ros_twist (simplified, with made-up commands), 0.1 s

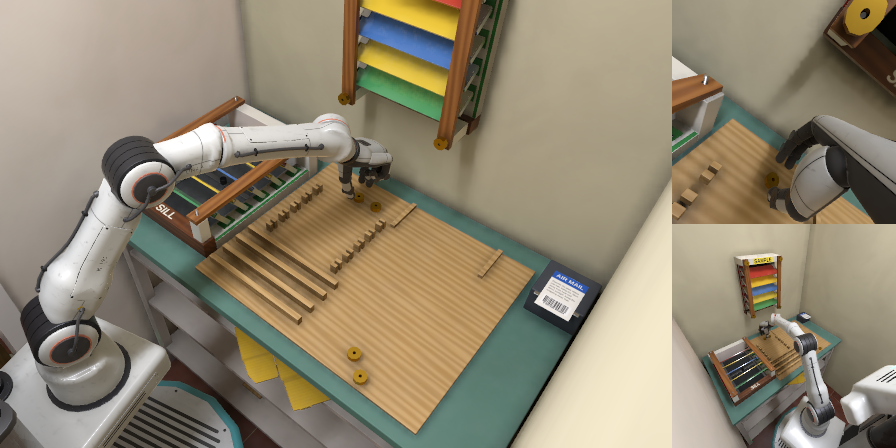R 751 -321 64, 5 -1 -100, 97 -23 5, 42, tips 21 35 177, 33 98 178, 9 98 178, -14 57 94, -30 55 85. Base. Camera -261 -710 1034, 64 28 -72, 42 -91 2

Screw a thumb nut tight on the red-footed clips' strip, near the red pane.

twist: {linear: {x: 0.000, y: 0.000, z: -0.036}, angular: {x: 0.00, y: 0.00, z: 0.00}}
gripper: {position: 0.042}
thumb: {thumb_x: 0.000, thumb_y: 0.000, thumb_z: 0.000}
index: {index_x: 0.000, index_y: 0.000, index_z: 0.000}
middle: {middle_x: 0.000, middle_y: 0.000, middle_z: 0.000}
ring: {ring_x: 0.000, ring_y: 0.000, ring_z: 0.000}
little: {little_x: 0.000, little_y: 0.000, little_z: 0.000}
cmd_vel: {linear: {x: 0.000, y: 0.000}, angular: {z: 0.00}}
